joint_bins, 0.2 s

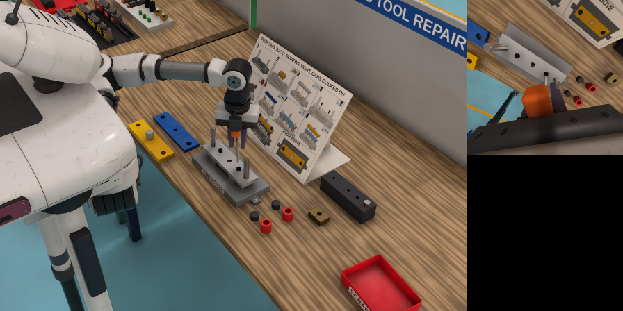R joints -73 100 79 121 76 94 85, 638 83 164, 1 1 -100, 72 -69 0, 21. Torso joints 660. Base. Camera -26 -871 1140, 42 62 -66, 82 -57 -1

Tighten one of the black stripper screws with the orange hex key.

128 138 132 127 121 121 44 0 128 128 128 128
